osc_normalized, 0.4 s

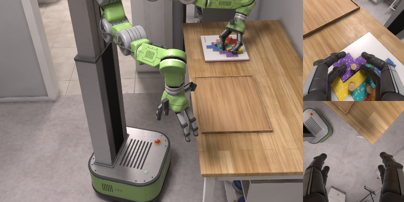R 426 -541 1068, 4 0 -100, 83 -56 3, 126, tips 18 -74 147, 18 74 147, -18 74 147, -18 -74 147. L 518 205 946, -24 -56 -79, -92 38 1, 37, tips 18 26 147, 18 -26 147, -18 -25 146, -18 26 147. Base. Camera 637 -1436 1923, -24 74 -63, 96 28 -4

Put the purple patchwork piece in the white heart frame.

[0.000, 0.000, 0.000, 0.000, 0.000, 0.000, -1.00, 0.000, 0.000, 0.000, 0.000, 0.000, 0.000, 0.000, 0.000, 0.000, 0.000, 0.000, 0.000, 0.003, 0.019, 0.166, 0.000, 0.000, 0.014, 0.41, 0.000, 0.000, 0.000, 0.000, 0.000, 0.000, 0.000, -0.006, -0.001, 0.000, 0.000, 0.000, 0.000, 0.000, 0.000]
